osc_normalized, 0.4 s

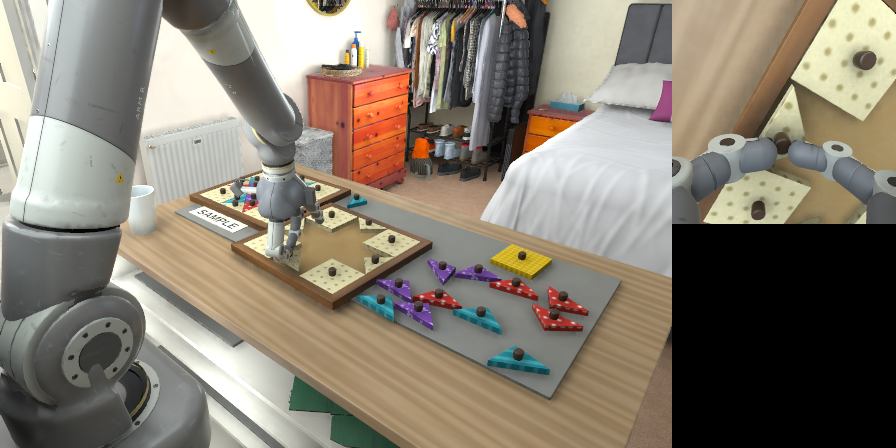R 524 170 59, 14 7 -99, 89 42 16, 8, tips 0 -18 158, 30 114 165, 0 13 160, -30 114 165. Base. Camera -46 -461 533, 67 59 -44, 66 -75 -1

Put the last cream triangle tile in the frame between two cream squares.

[-0.003, 0.002, -0.091, 0.000, 0.000, 0.000, 1.00, 0.000, 0.000, 0.000, 0.000, 0.000, 0.000, 0.000, 0.000, 0.000, 0.000, 0.000, 0.000, 0.000, 0.000, 0.000]
